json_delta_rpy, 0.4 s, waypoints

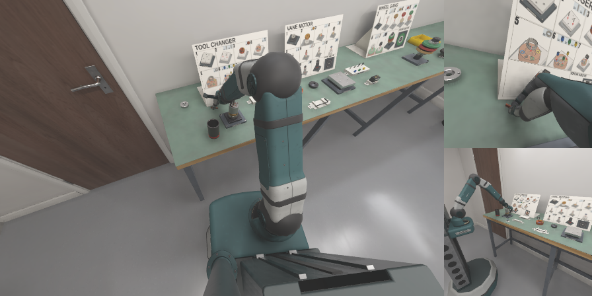R 660 144 875, 10 35 -93, 97 -25 1, 0, tips 16 38 124, 17 52 125, 7 44 67. Base. Camera 8 166 1483, 52 -5 -85, -10 -99 0

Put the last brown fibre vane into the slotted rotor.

{"arm": {"position": {"x": -4.4, "y": 6.6, "z": 2.1}, "rotation": {"roll": 0.0, "pitch": 0.1, "yaw": 0.5}, "thumb": {"thumb_x": -0.2, "thumb_y": 6.1, "thumb_z": -2.0}, "index": {"index_x": 0.9, "index_y": -5.8, "index_z": -1.9}, "middle": {"middle_x": 0.0, "middle_y": 1.0, "middle_z": -3.8}}}
